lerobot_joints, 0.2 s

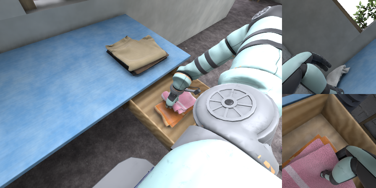R joints 69 100 -120 115 -99 30 104, 241 -477 755, 0 -49 -87, 0 87 -49, 5, tips 13 31 104, 18 48 104, 5 49 104. L joints 14 47 -3 130 38 -64 59, 514 271 992, 57 -17 -81, -82 0 -57, 55, tips 12 -5 104, 18 -73 105, 4 -73 105. Torso joints 241. Base. Head -43 49. Camera 114 -54 1357, 38 -45 -81, -68 -73 9
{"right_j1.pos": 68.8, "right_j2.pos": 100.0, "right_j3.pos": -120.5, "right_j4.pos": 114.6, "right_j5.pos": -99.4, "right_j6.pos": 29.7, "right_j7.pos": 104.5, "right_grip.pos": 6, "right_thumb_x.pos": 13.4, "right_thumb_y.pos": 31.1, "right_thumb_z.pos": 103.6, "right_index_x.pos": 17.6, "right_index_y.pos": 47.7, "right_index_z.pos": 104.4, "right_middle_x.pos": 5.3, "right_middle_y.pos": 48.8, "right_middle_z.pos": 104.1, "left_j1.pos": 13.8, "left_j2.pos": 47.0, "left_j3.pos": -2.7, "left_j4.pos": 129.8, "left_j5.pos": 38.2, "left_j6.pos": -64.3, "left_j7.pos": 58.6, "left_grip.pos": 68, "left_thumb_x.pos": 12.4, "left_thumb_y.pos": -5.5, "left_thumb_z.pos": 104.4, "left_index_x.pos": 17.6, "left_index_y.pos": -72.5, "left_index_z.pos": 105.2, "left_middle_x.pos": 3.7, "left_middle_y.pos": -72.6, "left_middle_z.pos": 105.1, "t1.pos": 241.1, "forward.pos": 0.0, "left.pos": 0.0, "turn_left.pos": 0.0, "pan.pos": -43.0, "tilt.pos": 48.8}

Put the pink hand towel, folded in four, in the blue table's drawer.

{"right_j1.pos": 67.8, "right_j2.pos": 97.9, "right_j3.pos": -120.3, "right_j4.pos": 115.4, "right_j5.pos": -105.9, "right_j6.pos": 28.9, "right_j7.pos": 112.4, "right_grip.pos": 0, "right_thumb_x.pos": 18.6, "right_thumb_y.pos": 69.0, "right_thumb_z.pos": 79.2, "right_index_x.pos": 16.7, "right_index_y.pos": 23.9, "right_index_z.pos": 91.4, "right_middle_x.pos": 4.2, "right_middle_y.pos": 36.2, "right_middle_z.pos": 98.2, "left_j1.pos": 13.7, "left_j2.pos": 47.0, "left_j3.pos": -2.8, "left_j4.pos": 129.8, "left_j5.pos": 38.1, "left_j6.pos": -64.2, "left_j7.pos": 58.6, "left_grip.pos": 68, "left_thumb_x.pos": 12.5, "left_thumb_y.pos": -5.5, "left_thumb_z.pos": 104.4, "left_index_x.pos": 17.6, "left_index_y.pos": -72.7, "left_index_z.pos": 105.2, "left_middle_x.pos": 3.7, "left_middle_y.pos": -72.8, "left_middle_z.pos": 105.2, "t1.pos": 241.1, "forward.pos": 0.0, "left.pos": 0.0, "turn_left.pos": 0.0, "pan.pos": -43.0, "tilt.pos": 48.8}
